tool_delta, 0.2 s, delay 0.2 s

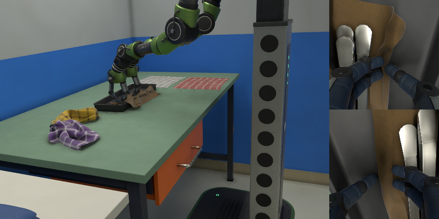R -196 383 1644, 3 100 -1, 91 -3 -42, 22, tips 0 -20 145, 12 20 147, -12 19 147. L -239 382 1498, 3 100 -1, -95 3 33, 1, tips 0 9 146, 12 -8 147, -12 -8 147. Base. Camera 1204, -1 28 96, 100 5 0

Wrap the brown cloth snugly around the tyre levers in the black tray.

R500501502500500500501t500499500i500502500m500500500 L500497503500500500499t500492499i500509499m500508499
